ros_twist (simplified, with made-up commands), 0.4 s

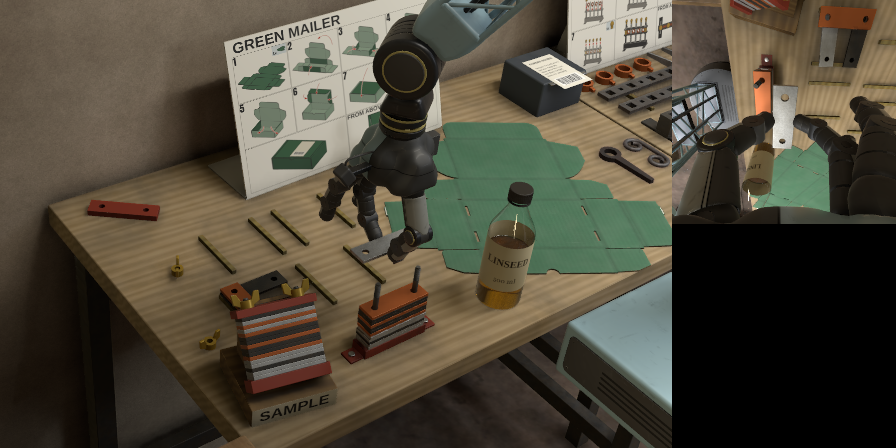R 455 286 153, 0 0 -100, 100 1 0, 24, tips 0 -25 175, 30 94 176, 0 22 177, -30 98 175. Base. Camera -395 1070 1030, 62 -51 -60, -58 -81 8

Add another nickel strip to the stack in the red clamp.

twist: {linear: {x: -0.081, y: 0.013, z: -0.031}, angular: {x: 0.00, y: 0.00, z: 0.00}}
gripper: {position: 0.009}
thumb: {thumb_x: 0.000, thumb_y: 0.000, thumb_z: 0.000}
index: {index_x: 0.000, index_y: 0.000, index_z: 0.000}
middle: {middle_x: 0.000, middle_y: 0.000, middle_z: 0.000}
ring: {ring_x: 0.000, ring_y: 0.000, ring_z: 0.000}
cmd_vel: {linear: {x: 0.000, y: 0.000}, angular: {z: 0.000}}
